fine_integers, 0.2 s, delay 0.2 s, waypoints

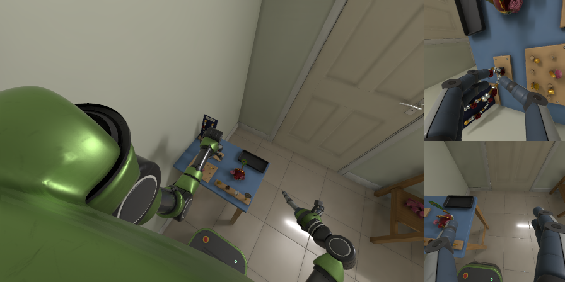R 465 -189 275, 76 11 -64, 14 -99 0, 126, tips 0 -75 146, 12 74 147, -12 74 147. L 545 292 149, 50 -5 -87, -83 28 -49, 17, tips 0 18 146, 12 -17 147, -12 -17 147. Base. Head 32 56. Camera 92 39 1024, 47 30 -83, 54 -84 0
46500,-18906,27533,-27863,-2022,-12995,12610,0,-7486,14559,1152,7367,14673,-1151,7366,14673,54485,29182,14872,-16150,21815,-4892,1737,0,1772,14578,1152,-1668,14670,-1152,-1681,14674,0,0,0,5671,9717

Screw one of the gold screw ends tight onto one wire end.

46547,-18872,27517,-27927,-2013,-12917,12610,0,-7483,14560,1151,7360,14675,-1151,7361,14675,51777,29125,12000,-23147,14257,-5473,1815,0,1804,14582,1151,-1672,14673,-1152,-1709,14626,4,-26,1,5507,9709
